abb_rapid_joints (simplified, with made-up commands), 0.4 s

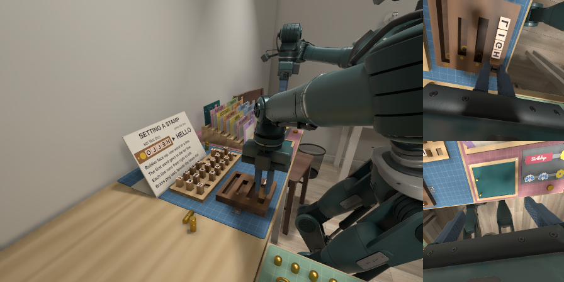R joints 95 40 -77 126 102 -101 88, 331 -118 231, 0 0 -100, 0 -100 0, 110. L joints 99 68 -120 131 -101 72 -32, 327 263 61, 0 0 -100, -100 10 0, 15. Torso joints 381. Base. Camera 281 717 387, 35 -84 -40, -92 -38 -1
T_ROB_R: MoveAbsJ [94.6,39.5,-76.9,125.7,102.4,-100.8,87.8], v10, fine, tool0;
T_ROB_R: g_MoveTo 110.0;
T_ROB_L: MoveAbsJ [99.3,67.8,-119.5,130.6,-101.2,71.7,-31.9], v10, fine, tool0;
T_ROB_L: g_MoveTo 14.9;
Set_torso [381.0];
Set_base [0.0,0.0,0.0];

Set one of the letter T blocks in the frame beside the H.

T_ROB_L: MoveAbsJ [98.6,67.4,-119.7,130.3,-101.8,71.2,-31.5], v10, fine, tool0;
T_ROB_L: g_MoveTo 0.0;
Set_base [-0.1,0.0,0.0];
